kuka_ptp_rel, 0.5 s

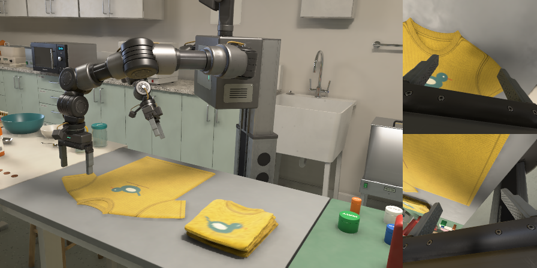R joints 73 24 -88 125 -65 -1 22, 315 -25 889, -30 45 -84, -32 -88 -36, 110. L joints 95 20 -120 65 -66 16 2, 636 267 872, 0 0 -100, 71 -71 0, 110. Torso joints 734. Base. Camera 542 1487 1318, -25 -93 -27, -97 25 3

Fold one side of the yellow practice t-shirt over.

R: PTP_REL {A1 14.58, A2 -15.30, A3 -15.79, A4 1.77, A5 0.85, A6 -3.58, A7 -16.19}
L: PTP_REL {A1 0.12, A2 -0.02, A3 0.01, A4 0.01, A5 -0.11, A6 0.08, A7 0.00}
SET_torso({t1 -1.3})
